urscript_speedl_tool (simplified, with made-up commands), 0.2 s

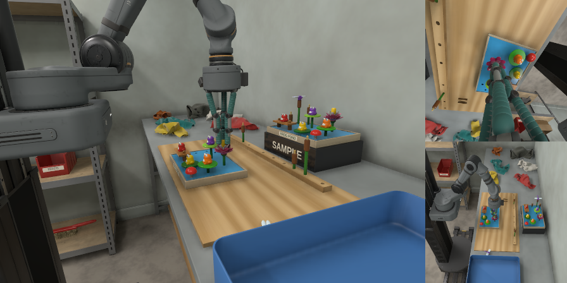R 23 172 650, -1 100 0, -18 0 -98, 12. Base. Camera 279, -1 26 96, 100 5 0

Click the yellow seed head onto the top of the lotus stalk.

speedl(in_tool([0.000, 0.000, -0.003, 0.00, 0.00, 0.00]), a=5)
rq_move(201)
set_base([0.000, 0.000, 0.00])
